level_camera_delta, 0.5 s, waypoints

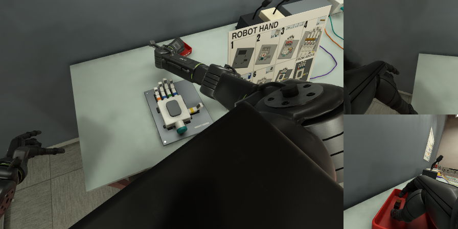R 12 590 690, -10 75 65, 75 -37 54, 18, tips 12 18 104, 13 61 105, 6 37 62, -9 34 55, -18 33 50. L -349 462 153, 31 81 50, 84 1 -54, 61, tips 12 11 103, 13 -89 103, 5 -37 62, -8 -33 56, -18 -33 50. Base. Camera 620, 0 89 46, 100 0 0

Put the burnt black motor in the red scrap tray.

R505410540499499501501t500500500i500500500m500500499l500500500 L500500500499500500499t500500500i499500500m500500500r500500500l500500500 B500500500
